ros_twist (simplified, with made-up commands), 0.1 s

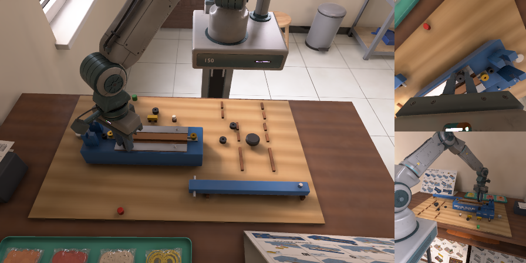R 573 -302 95, 1 0 -100, -54 -84 0, 21. Base. Camera 978 -124 646, -63 2 -77, 0 100 3

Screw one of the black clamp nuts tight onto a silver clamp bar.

twist: {linear: {x: 0.000, y: 0.000, z: 0.000}, angular: {x: 0.02, y: 0.00, z: -1.83}}
gripper: {position: 0.011}
cmd_vel: {linear: {x: 0.000, y: 0.000}, angular: {z: 0.00}}
